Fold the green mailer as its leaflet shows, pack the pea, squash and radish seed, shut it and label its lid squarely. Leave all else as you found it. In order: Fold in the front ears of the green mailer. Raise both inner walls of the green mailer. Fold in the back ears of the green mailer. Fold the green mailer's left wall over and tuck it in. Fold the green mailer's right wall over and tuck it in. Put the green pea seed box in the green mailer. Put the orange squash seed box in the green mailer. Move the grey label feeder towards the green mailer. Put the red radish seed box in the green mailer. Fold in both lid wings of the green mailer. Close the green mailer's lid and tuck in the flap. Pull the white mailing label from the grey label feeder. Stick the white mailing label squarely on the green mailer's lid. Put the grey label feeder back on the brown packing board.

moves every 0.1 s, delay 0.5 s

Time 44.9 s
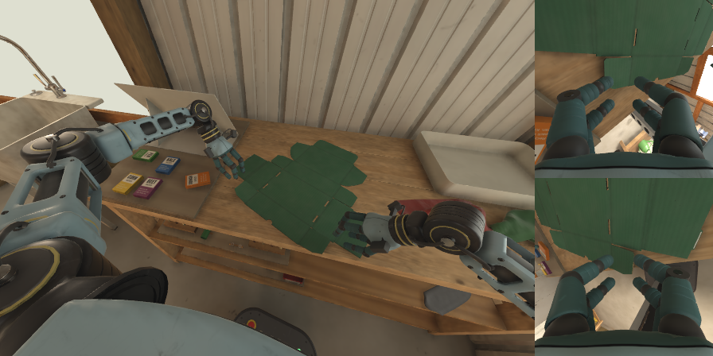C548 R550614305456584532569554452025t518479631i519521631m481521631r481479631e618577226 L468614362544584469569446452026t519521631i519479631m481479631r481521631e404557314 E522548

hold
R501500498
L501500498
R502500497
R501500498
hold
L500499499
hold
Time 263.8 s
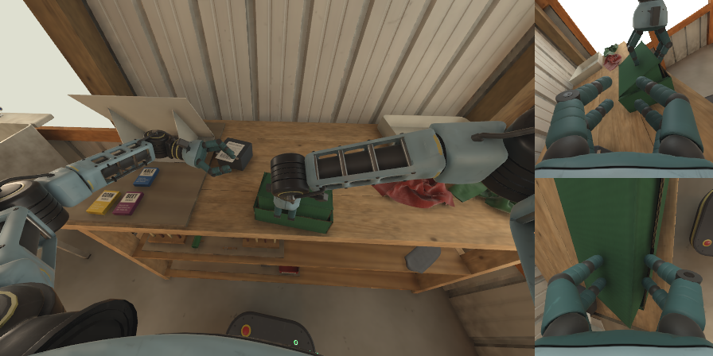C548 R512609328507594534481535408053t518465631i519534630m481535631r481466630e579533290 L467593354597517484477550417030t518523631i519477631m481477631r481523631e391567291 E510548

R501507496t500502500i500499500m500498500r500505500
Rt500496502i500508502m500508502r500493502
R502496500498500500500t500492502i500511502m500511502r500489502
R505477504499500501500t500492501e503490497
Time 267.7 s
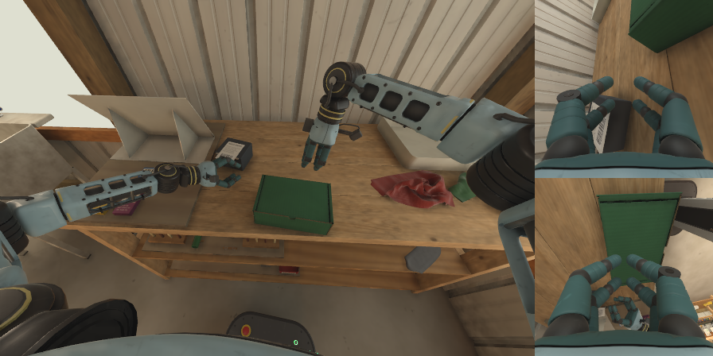C548 R529589349484598489482486403005t518489631i519511631m481511631r481489631e581538290 L465615367569538562498587450026t518521631i519479631m481479631r481521631e382564279 E510548

hold
hold
hold
hold
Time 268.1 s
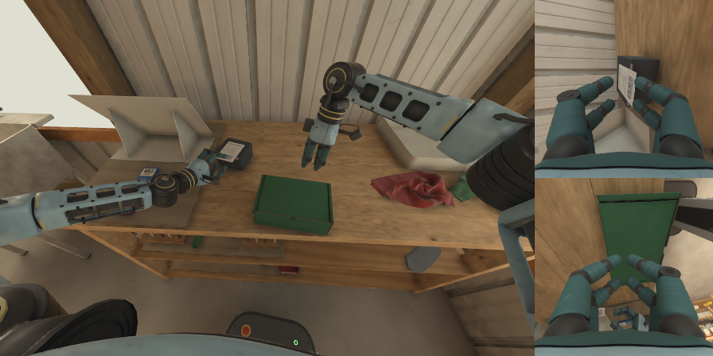C548 R529589349484598489482486403005t518489631i519511631m481511631r481489631e581538291 L453606370538529588492595471026t518521631i519479631m481479631r481521631e379559275 E510548

L501511504507499498500
L502522508513498496500
L504533512519498494500
L505535512520499493500t500499500m500501500
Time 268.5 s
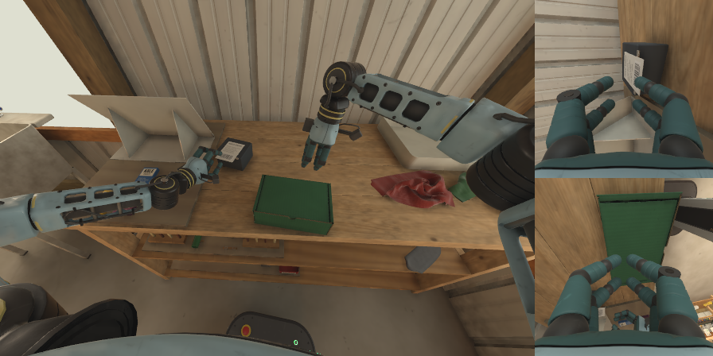C548 R529589349484598489482486403005t518489631i519511631m481511631r481489631e581538291 L451605370533528590491596474026t518521631i519479631m481479631r481521631e379559275 E510548

L508527513516500494500t500496499i500506499m500506499r500494499
L509516514511501496500t500499500i500500501m500501500r500499500
L509506516i500500501
L508502518504500499500
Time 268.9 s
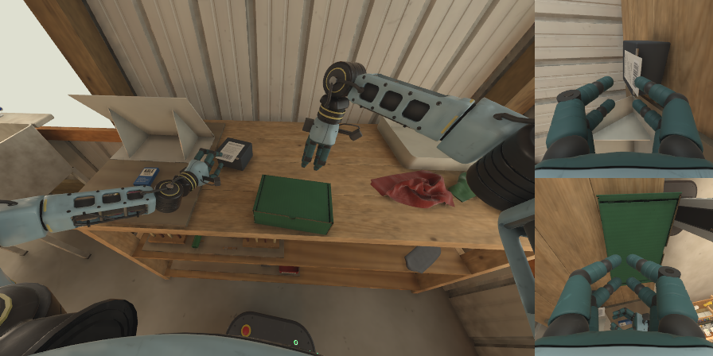C548 R529589349484598489482486403005t518489631i519511631m481511631r481489631e581538291 L451610373532518593494598483027t518521631i519479631m481479631r481521631e381563279 E510548

L508501519
L508500518502500499500
L506499513r500501500
L504499507
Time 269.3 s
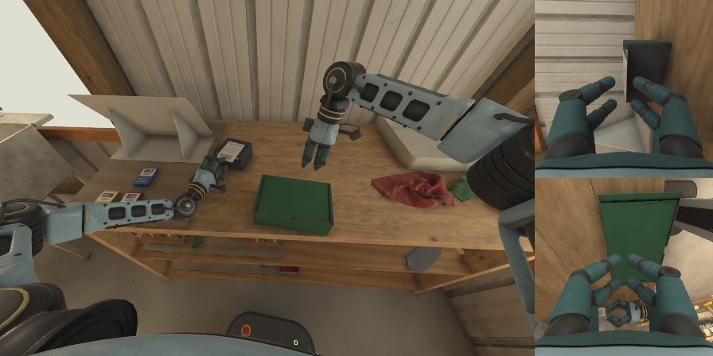C548 R529589349484598489482486403005t518489631i519511631m481511631r481489631e581538290 L453617377533503594499600497023t518520631i519480631m481481631r481518631e387571284 E510548

L502499502
Lt500495500i500506499m500504500r500496500
hold
Lt500495500i500506499m500504500r500496500
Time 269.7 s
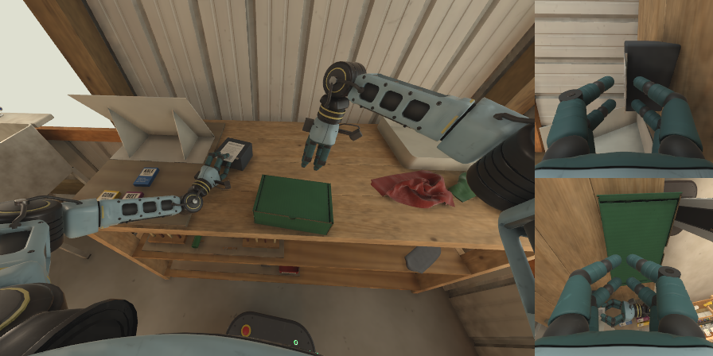C548 R529589349484598489482486403005t518489631i519511631m481511631r481489631e581538290 L455617384533500594500600500024t518520631i519480632m481481631r481520631e391574287 E510548

Lt500495500i500505500m500504500r500496500
Lt500495500i500504500m500504500r500496500
Lt500495500i500504500m500504500r500496500
Lt500495500i500505500m500504500r500496500
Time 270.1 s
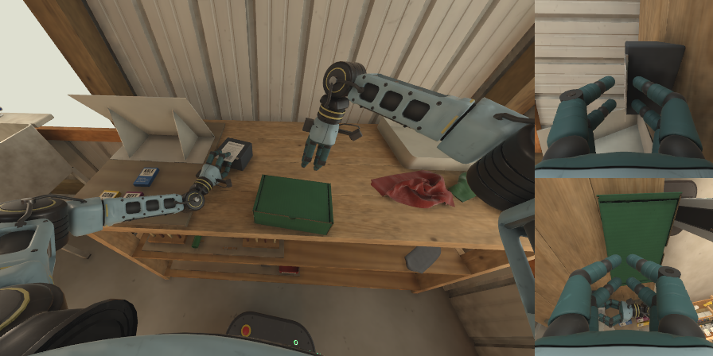C548 R529589349484598489482486403005t518489631i519511631m481511631r481489631e581538290 L455617384533500594500600500016t518516631i519484631m481484631r481517631e391574288 E510548

Lt500495500m500504500r500496500
Lt500495500i500504500m500504500r500496500
Lt500500499i500505500m500504500r500496500
Lt500501499i500500501m500504500r500496500
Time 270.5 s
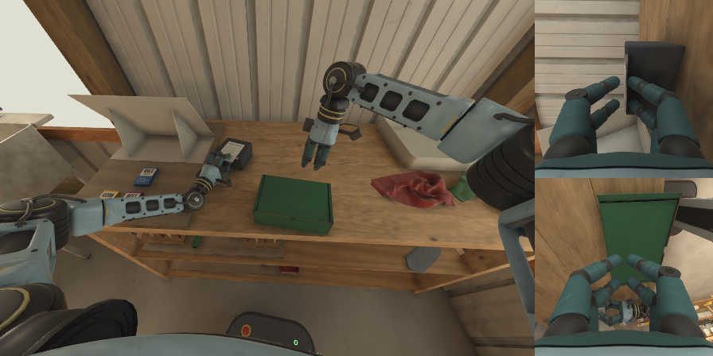C548 R529589349484598489482486403005t518489631i519511631m481511631r481489631e581538290 L455617384533500594500600500005t518510631i519489631m481488631r481512631e391574288 E510548

Li500499499m500504500r500496500
Lt500491497i500510495m500510496r500491496
Lt500484492i500522487m500521487r500480488
Lt500478488i500530481m500529480r500471481
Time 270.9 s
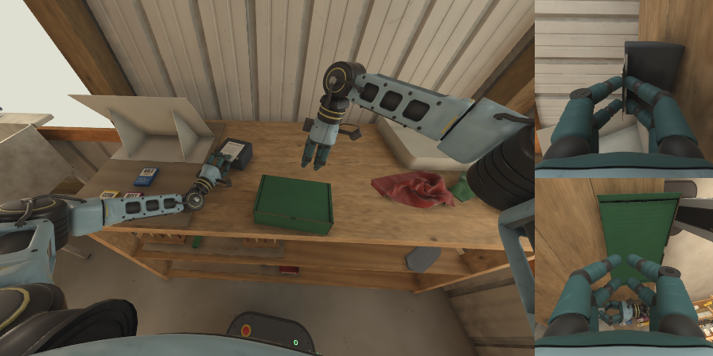C548 R529589349484598489482486403005t518489631i519511631m481511631r481489631e581538290 L455617384533500594500600500000t518507632i519492631m481492631r481508631e391574288 E510548

Lm500528481r500472481
Lt500480489
hold
hold
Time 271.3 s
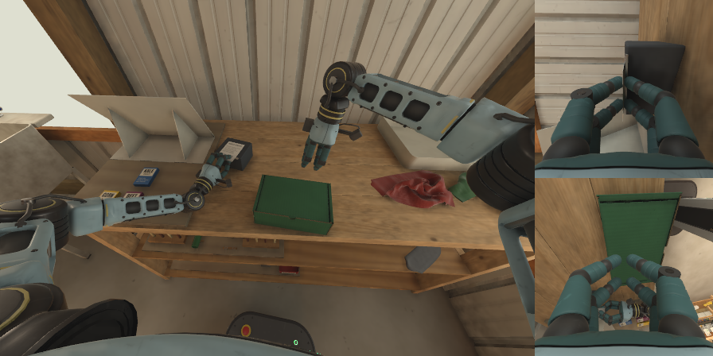C548 R529589349484598489482486403005t518489631i519511631m481511631r481489631e581538290 L455617384533500595500600500000t518506630i519494630m481494631r481506631e391574288 E510548

Lr500474482
L500498497
L498497492e498496500
L496494486
L494490479
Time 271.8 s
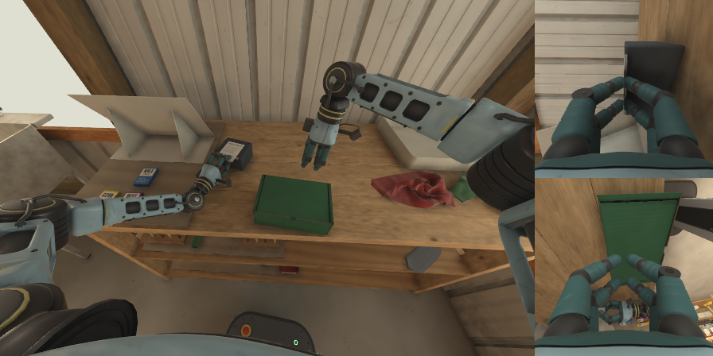C548 R529589349484598489482486403005t518489631i519511631m481511631r481489631e581538290 L455617384533500594500600500000t518505630i519495630m481495630r481505630e391574288 E510548

L492485475
L492475473
L492467475
L495468481
L497475487
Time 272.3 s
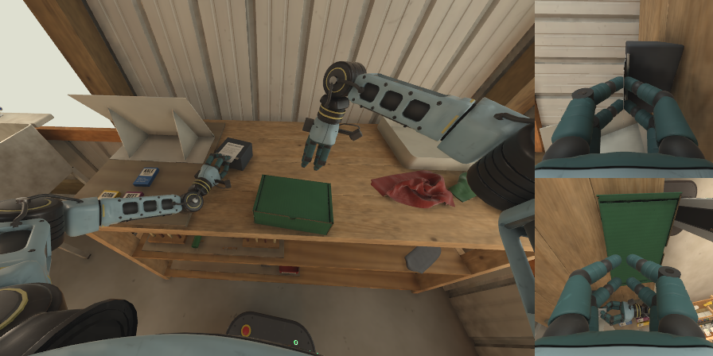C548 R529589349484598489482486403005t518489631i519511631m481511631r481489631e581538290 L454615380533500594500600499000t518505630i519495630m481495630r481505630e389572287 E510548

L499485493
hold
hold
hold
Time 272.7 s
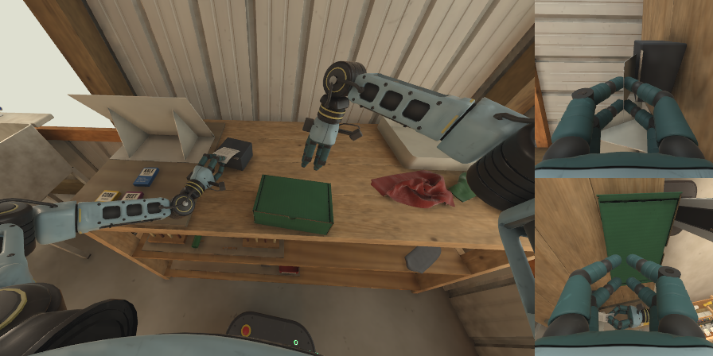C548 R529589349484598489482486403005t518489631i519511631m481511631r481489631e581538291 L452608374533501595500600499000t518505630i519495630m481495630r481505630e383567280 E510548

hold
R503499496 L519497486501496502500
R505499494500499500500 L538495473501492505500
R506499492 L555494462500489507500e522518526
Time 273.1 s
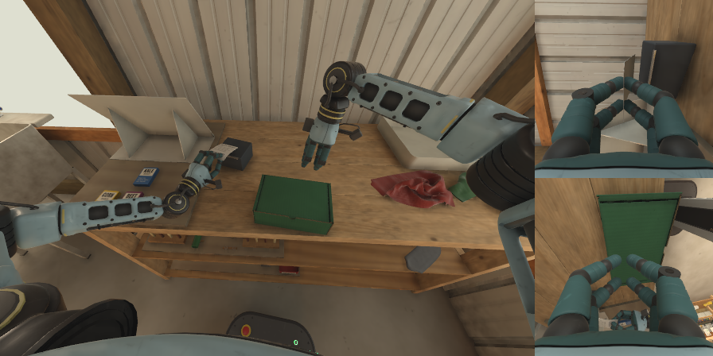C548 R529589349484598489482486403005t518489631i519511631m481511631r481489631e581538291 L451604373533501594500600499000t518505630i519495630m481495630r481505630e382565279 E510548

R508500491500498500500 L561494457498488507500e530523532
R508500490 L563494456494490506500e536523535
R507500490500498500500 L563495455490493505500i500529480m500526482r500475483e540524534
L563494455486497503500e542521533
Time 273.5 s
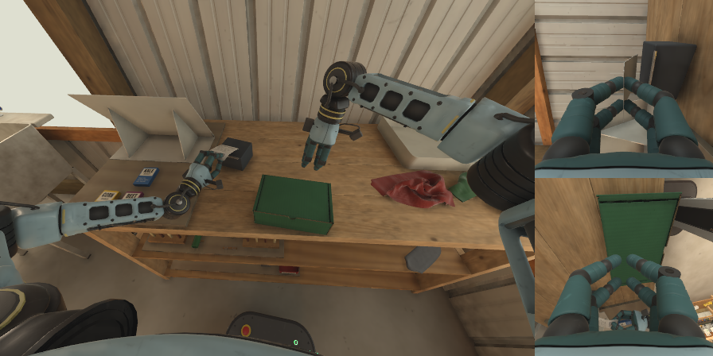C548 R530589348484598489482486403005t518489631i519511631m481511631r481489631e582538290 L457603369529500596498600501000t518505630i519495630m481495630r481505630e383567280 E510548

L563494456483500501500e545520531
L563494456483502500500e550519530
L563494457485502499500e556521527
L563494457491501498500e565525523
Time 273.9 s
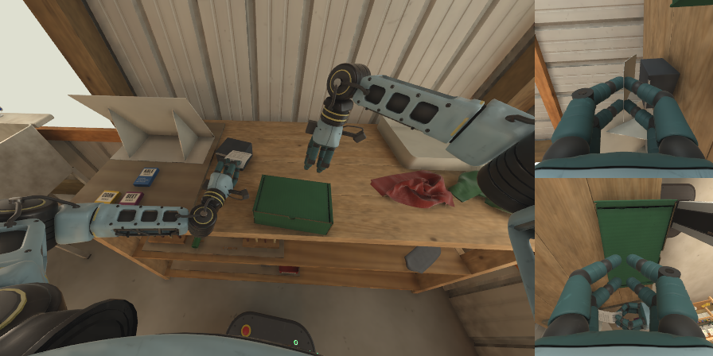C548 R532589346484598489484486402005t518489631i519511631m481511631r481489631e584538289 L475602356518507598492600494000t518505630i519495630m481495630r481505630e392574290 E510548

L563495457498500497500e572527518
L564496457504498497500e579528511
L562499458507498497500e580525504
L552508466503498498500
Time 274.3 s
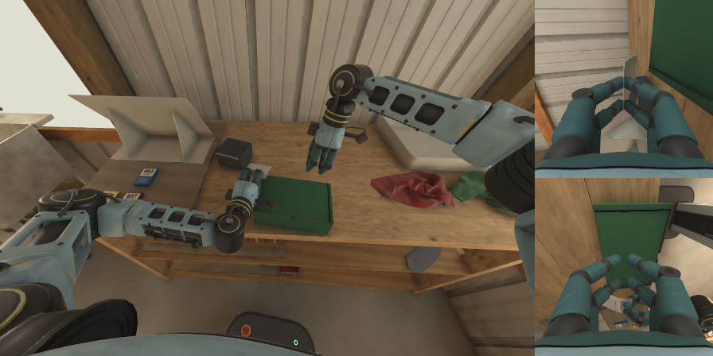C548 R532589345484598489485486402005t518489631i519511631m481511631r481489631e585538289 L492601345519522596492597479000t518505630i519495630m481495630r481505630e406580299 E510548

L538518474496498500500
L522524485490499501500
L510524492486500502500
L503520497486500502500
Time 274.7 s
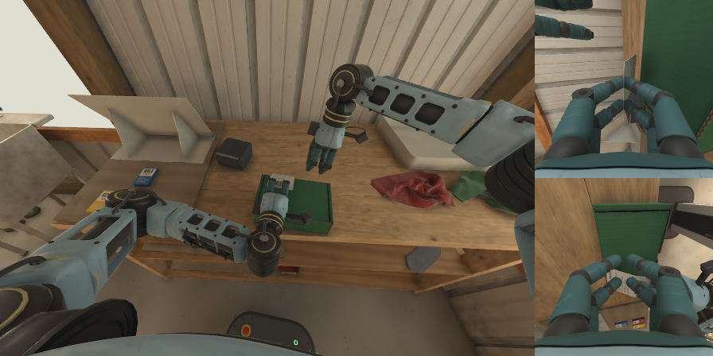C548 R532589345484598489485486402005t518489631i519511631m481511631r481489631e585538289 L511600333518522596495598479000t518505630i519495630m481495630r481505630e429588304 E510548

L500516499487501502500
L499511499490501502500
L499507499493500501500
L499505499496500501500
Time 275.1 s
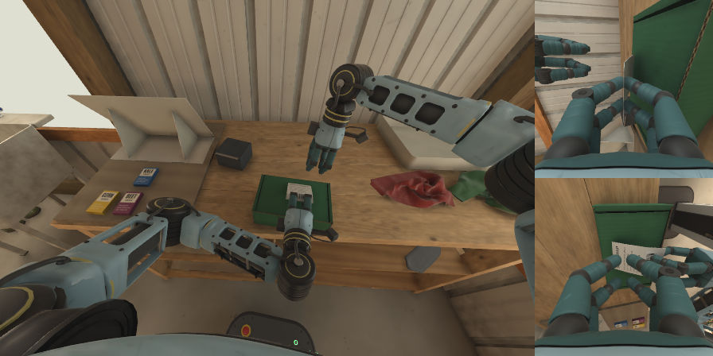C548 R532589345484598489485486402005t518489631i519511631m481511631r481489631e585538289 L521606327516528595495596473000t518505630i519495630m481495630r481505630e441593302 E510548

hold
hold
hold
hold
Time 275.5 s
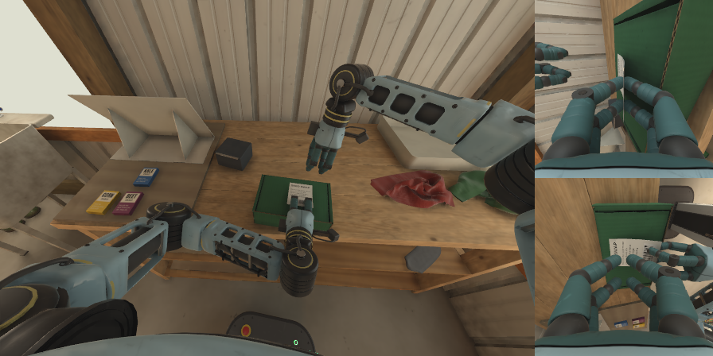C548 R532589345484598489484486402005t518489631i519511631m481511631r481489631e585538289 L521610327516539591493592461000t518505630i519495630m481495630r481505630e440595300 E510548

hold
hold
R499499499
hold
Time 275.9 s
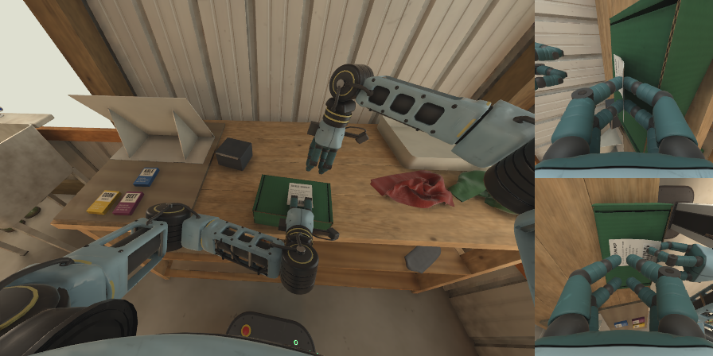C547 R532589345484598489484486402005t518489631i519511631m481511631r481489631e585538289 L521611327516541590493591459000t518504630i519494630m481495630r481505630e440595300 E510548

Li500530479m500526483r500475484
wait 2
R492518497503500496500
R484536495506500491500
R478551493509500488500
R477555492510500487500
R482550494508500490500
R489542495
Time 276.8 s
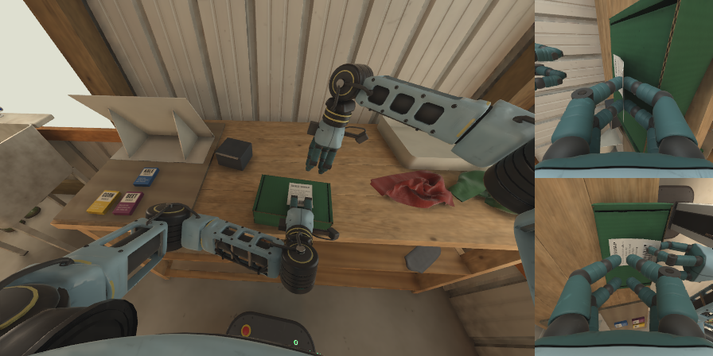C547 R532590345485598489484487402005t518489631i519511631m481511631r481489631e585538289 L521611327516541590493591459000t518504630i519494630m481495630r481505630e440595300 E510548

R495530497
R498521498501500499500 Li500531478
R499514499
R500510499
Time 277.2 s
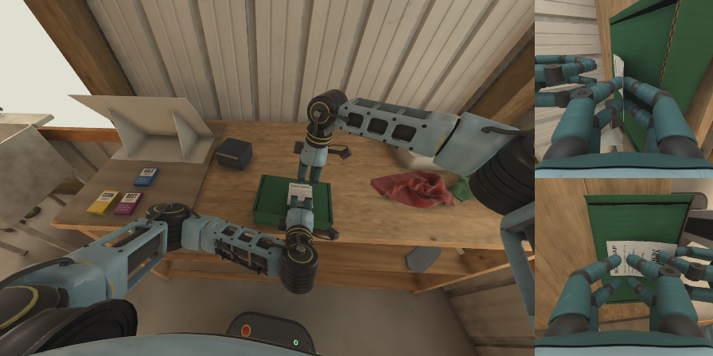C547 R526605343498600498483498401005t518489631i519511631m481511631r481489631e581541291 L521611327516541590493591459000t518504630i519494630m481495630r481505630e440595300 E510548

Ri500502501
Rm500502501 Lt500486492i500524484m500520488r500481489
Rt500498501i500503502 L500502500t500495498i500509496m500507497r500493497
R500509499m500503502r500499501 Lt500501500i500499500m500499500r500501500
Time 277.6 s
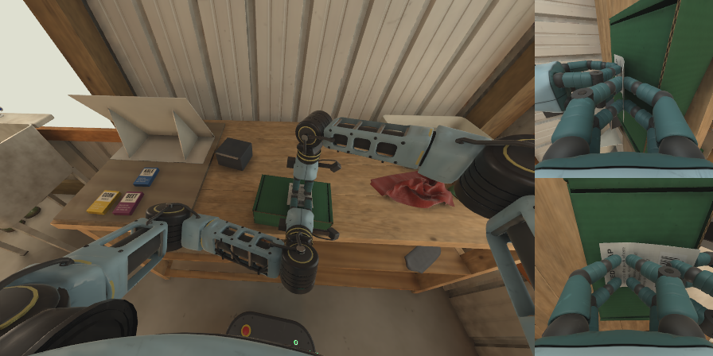C547 R524613343500600500483500401004t518490631i519509630m481510630r481489631e580544292 L521611327516541590493591459000t518504630i519494630m481495630r481505630e440595301 E510548

Ri500504502 L500501500t500503500i500497500m500497500r500503500
Rm500504502 L500500500t500506500i500496500m500496500r500505500
Ri500505502 L500499500t500511501i500493500m500492500r500510501
Rm500505502r500498501 Lt500513501m500494500r500511501
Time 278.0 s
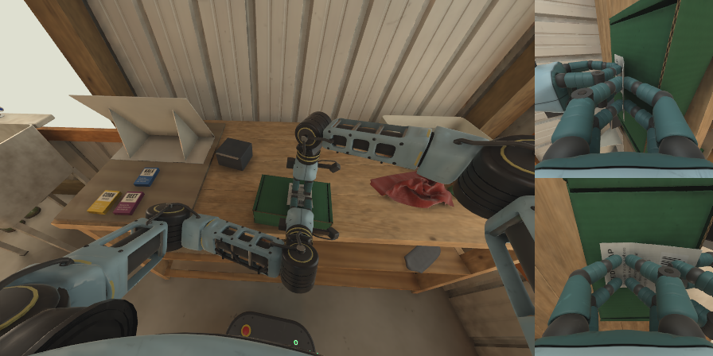C547 R524613344500600501483501401003t518490630i519509630m481509630r481490630e580544293 L521611327516541590493591459000t518504630i519494630m481494630r481505630e440595301 E510548

Rt500497502i500506503 L499500500t500513501i500496500r500511501
Rm500506503r500498502 L499501499t500512501r500508501
Rt501496502 L499502496t500511501r500506501
R500509499i500507503 L498503493t500510501
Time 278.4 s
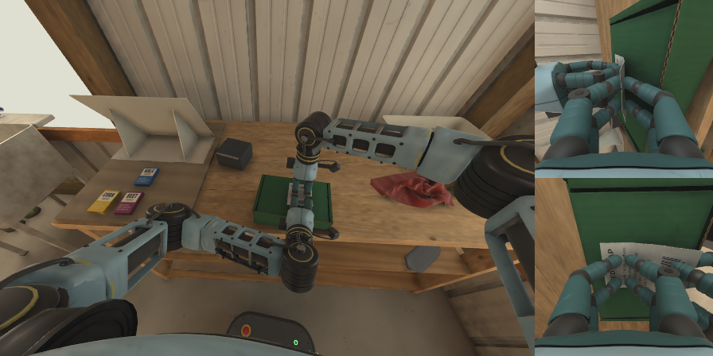C547 R524613344500600501483501401003t518490630i519509630m481509630r481490630e580544293 L521610327516541590493591459005t518508630i519487631m481488631r481511630e440595301 E510548

Rr500497502 L497504490t500501500i500505499m500504499r500497499e501500500
Rt500495502m500507503 L497504486t500494498i500512495m500512495r500486495
Ri500507503m500507502r500496502 L496503483t500488495i500520491m500519491r500478491
L496501480i500515493m500515493
